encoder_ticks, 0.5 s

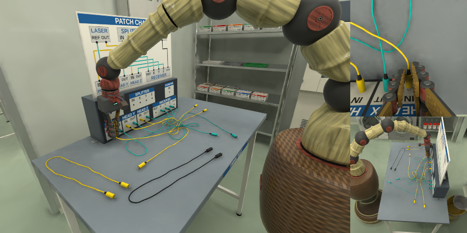R joints -8 41 22 61 -5 49 26, 800 97 52, 14 -5 -99, 25 97 -1, 12. Torso joints 203. Base. Camera 295 604 418, 36 -84 -40, -92 -39 -2
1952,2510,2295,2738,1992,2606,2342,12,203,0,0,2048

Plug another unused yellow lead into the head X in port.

1955,2519,2291,2725,1985,2597,2345,0,204,0,0,2048
